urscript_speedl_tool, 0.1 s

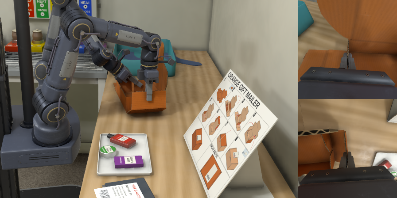R 20 582 1484, 1 100 -6, 24 -6 -97, 2. L -24 629 1771, 76 62 19, 24 0 -97, 2. Base. Camera 677, 1 37 93, 100 -3 0

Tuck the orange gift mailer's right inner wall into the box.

speedl(in_tool([0.004, -0.130, -0.085, -0.65, -0.05, 0.01]), a=5) # right
rq_move(255) # right
speedl(in_tool([0.000, 0.000, 0.000, 0.00, 0.00, 0.00]), a=5) # left
rq_move(255) # left
set_base([0.000, 0.000, 0.00])
